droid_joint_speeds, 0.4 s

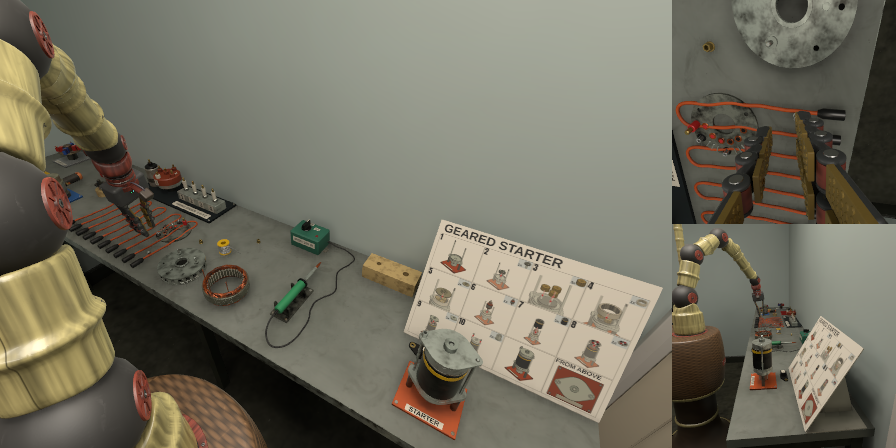R joints -57 20 31 83 -1 34 -39, 402 561 131, 13 18 -97, -98 -10 -15, 22. Torso joints 205. Base. Camera 40 -297 710, 69 41 -60, 52 -85 2

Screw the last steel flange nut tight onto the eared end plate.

[-0.07, 0.58, -0.20, -0.52, 0.00, 0.57, -0.39, 0.81, 0.000, 0.000, 0.000, 0.000]
